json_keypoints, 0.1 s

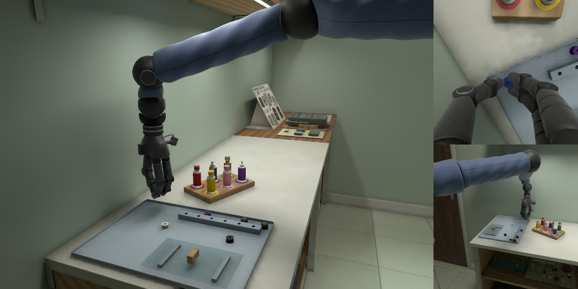R 926 -491 60, 2 -1 -100, -89 46 -2, 7, tips 0 -15 177, 15 14 178, -15 15 178. Base. Camera 408 299 450, 36 -90 -26, -93 -37 -1
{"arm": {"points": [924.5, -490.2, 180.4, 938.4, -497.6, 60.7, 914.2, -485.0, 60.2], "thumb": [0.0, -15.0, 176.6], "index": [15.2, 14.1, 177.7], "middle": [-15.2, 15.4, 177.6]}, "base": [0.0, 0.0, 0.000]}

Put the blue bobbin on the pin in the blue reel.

{"arm": {"points": [910.6, -522.4, 204.5, 921.1, -527.9, 84.7, 903.3, -518.8, 84.4], "thumb": [0.0, -9.0, 174.4], "index": [15.2, 9.6, 176.1], "middle": [-15.2, 10.8, 176.0]}}
